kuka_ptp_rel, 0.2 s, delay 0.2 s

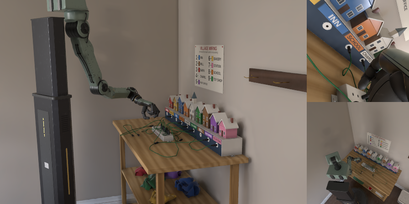R joints -11 18 65 -57 -87 70, 601 -94 80, -20 -42 -89, 50 -82 28, 14, tips 22 33 129, 23 80 131, 8 53 89, -13 48 80. Torso joints 794. Base. Camera -1096 -1793 613, 70 69 -17, 70 -71 -2

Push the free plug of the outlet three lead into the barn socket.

PTP_REL {A1 -0.69, A2 -1.98, A3 3.39, A4 3.25, A5 0.52, A6 12.15}
GRIP(14.4)
